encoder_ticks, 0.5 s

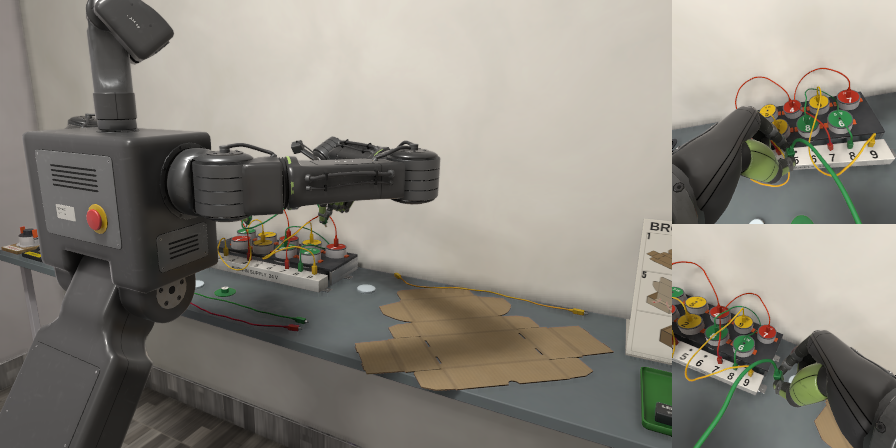R joints 90 46 -89 109 61 -59 79, 532 -97 1025, 1 35 -94, 100 0 1, 0, tips 14 37 124, 16 58 126, 7 45 63, -10 43 56, -22 42 51. L joints 100 50 -108 121 45 -65 111, 510 145 999, 17 -31 -94, -94 -32 -6, 1, tips 15 -35 124, 16 -57 126, 7 -45 63, -10 -43 56, -22 -42 51. Torso joints 432. Base. Camera -525 -747 1339, 83 49 -26, 50 -86 0
3070,2569,1036,3293,2741,1371,2942,0,14,37,124,16,58,126,7,45,63,-10,43,56,-22,42,51,3187,2611,823,3428,2560,1307,3310,1,15,-35,124,16,-57,126,7,-45,63,-10,-43,56,-22,-42,51,432,0,0,2048

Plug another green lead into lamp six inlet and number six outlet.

2998,2396,1074,3027,2762,1534,2903,0,17,53,118,19,42,119,7,45,62,-10,42,55,-21,42,51,3038,2536,854,3325,2377,1302,3560,0,15,-43,122,17,-50,123,7,-45,63,-11,-43,56,-21,-42,51,431,0,0,2048
